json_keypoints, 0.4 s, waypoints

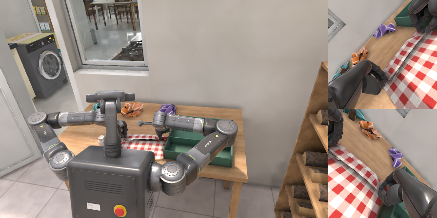R 496 -80 795, 0 0 -100, 98 18 0, 0, tips 16 40 123, 17 54 124, 7 45 63, -10 43 56, -22 41 51. L 486 144 794, 0 0 -100, -97 26 0, 0, tips 15 -47 121, 22 -58 125, 4 -56 124, -12 -52 122, -28 -55 110. Base. Camera -451 -347 1605, 82 21 -53, 20 -98 -6
{"right": {"points": [496.4, -80.2, 915.2, 486.4, -82.1, 795.2, 506.1, -78.6, 795.2], "thumb": [15.7, 40.2, 122.6], "index": [16.7, 53.6, 123.6], "middle": [6.5, 45.1, 62.5], "ring": [-9.9, 43.4, 55.7], "little": [-21.7, 41.5, 51.1]}, "left": {"points": [486.1, 143.7, 914.4, 476.0, 146.2, 794.4, 495.3, 141.0, 794.4], "thumb": [15.2, -47.5, 120.7], "index": [22.5, -57.8, 125.2], "middle": [4.1, -55.5, 123.5], "ring": [-12.3, -52.3, 121.7], "little": [-27.7, -54.8, 109.6]}, "base": [0.0, 0.0, 0.000]}

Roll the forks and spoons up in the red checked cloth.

{"right": {"points": [490.9, -80.7, 906.7, 480.7, -82.7, 786.7, 500.4, -79.1, 786.7], "thumb": [18.7, 63.5, 111.9], "index": [21.0, 30.9, 111.9], "middle": [6.5, 45.2, 62.4], "ring": [-10.0, 43.7, 55.5], "little": [-21.4, 41.5, 51.2]}, "left": {"points": [476.4, 143.5, 906.1, 466.1, 146.1, 786.1, 485.7, 140.9, 786.0], "thumb": [17.9, -63.3, 112.6], "index": [20.4, -42.8, 119.1], "middle": [4.6, -51.5, 121.7], "little": [-27.6, -55.2, 109.7]}, "base": [-0.1, 0.0, 0.000]}
